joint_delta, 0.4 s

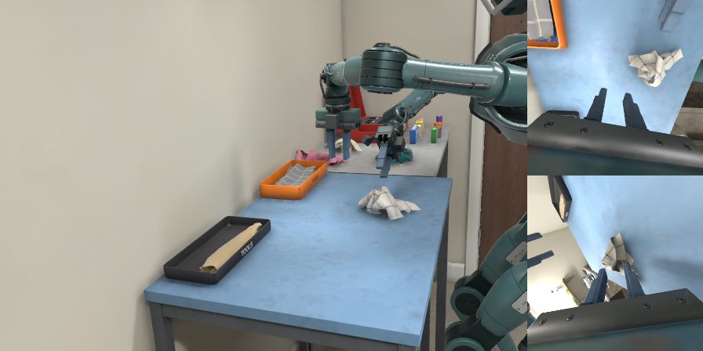R joints 77 47 -101 115 -76 25 58, 392 -5 91, 5 81 -58, -14 -57 -81, 30. L joints 103 32 -103 95 101 -83 -39, 481 124 166, 0 -1 -100, -98 18 0, 30. Torso joints 372. Base. Camera 125 1398 499, 40 -87 -28, -92 -40 -7

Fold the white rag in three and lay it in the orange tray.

R380500614449657566206500 B500500500
